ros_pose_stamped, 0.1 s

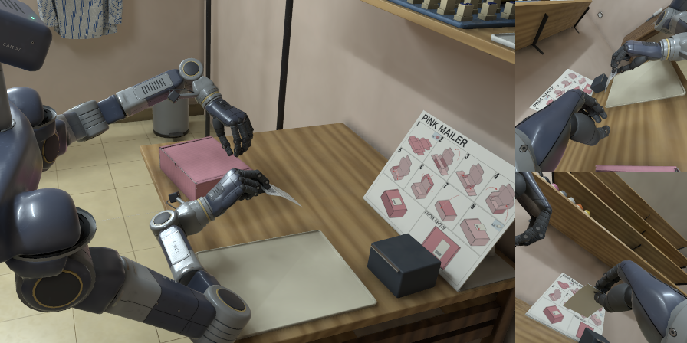R 562 76 959, 96 -2 -26, 26 0 96, 0, tips 15 42 124, 23 53 126, 6 54 125, -10 43 56, -22 41 51. L 573 272 957, 12 -28 -95, -40 86 -31, 12, tips 15 -33 125, 21 -61 125, 4 -60 126, -12 -61 122, -28 -63 109. Base. Camera 64 -876 1596, 40 78 -49, 90 -43 5
right_pose: {position: {x: 0.5620, y: 0.0756, z: 0.9588}, orientation: {x: 0.566, y: 0.558, z: 0.423, w: 0.435}}
right_gripper: {position: 0.0000}
right_thumb: {thumb_x: 0.0147, thumb_y: 0.0425, thumb_z: 0.1237}
right_index: {index_x: 0.0234, index_y: 0.0529, index_z: 0.1256}
right_middle: {middle_x: 0.0058, middle_y: 0.0540, middle_z: 0.1251}
right_ring: {ring_x: -0.0101, ring_y: 0.0430, ring_z: 0.0559}
right_little: {little_x: -0.0218, little_y: 0.0414, little_z: 0.0507}
left_pose: {position: {x: 0.5733, y: 0.2715, z: 0.9574}, orientation: {x: -0.214, y: 0.964, z: -0.153, w: 0.030}}
left_gripper: {position: 0.0121}
left_thumb: {thumb_x: 0.0154, thumb_y: -0.0334, thumb_z: 0.1246}
left_index: {index_x: 0.0211, index_y: -0.0605, index_z: 0.1254}
left_middle: {middle_x: 0.0039, middle_y: -0.0604, middle_z: 0.1255}
left_ring: {ring_x: -0.0124, ring_y: -0.0610, ring_z: 0.1219}
left_little: {little_x: -0.0280, little_y: -0.0631, little_z: 0.1094}
base: {forward: 0.0000, left: 0.0000, turn_left: 0.000}

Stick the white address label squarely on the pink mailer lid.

right_pose: {position: {x: 0.5391, y: 0.1162, z: 0.9590}, orientation: {x: 0.565, y: 0.559, z: 0.423, w: 0.436}}
right_thumb: {thumb_x: 0.0160, thumb_y: 0.0518, thumb_z: 0.1203}
right_index: {index_x: 0.0221, index_y: 0.0460, index_z: 0.1231}
right_middle: {middle_x: 0.0055, middle_y: 0.0494, middle_z: 0.1232}
right_ring: {ring_x: -0.0104, ring_y: 0.0424, ring_z: 0.0562}
right_little: {little_x: -0.0214, little_y: 0.0415, little_z: 0.0507}
left_pose: {position: {x: 0.5735, y: 0.2713, z: 0.9570}, orientation: {x: -0.214, y: 0.964, z: -0.153, w: 0.030}}
left_gripper: {position: 0.0120}
left_thumb: {thumb_x: 0.0153, thumb_y: -0.0334, thumb_z: 0.1250}
left_index: {index_x: 0.0211, index_y: -0.0604, index_z: 0.1259}
left_ring: {ring_x: -0.0124, ring_y: -0.0609, ring_z: 0.1220}
left_little: {little_x: -0.0279, little_y: -0.0631, little_z: 0.1095}
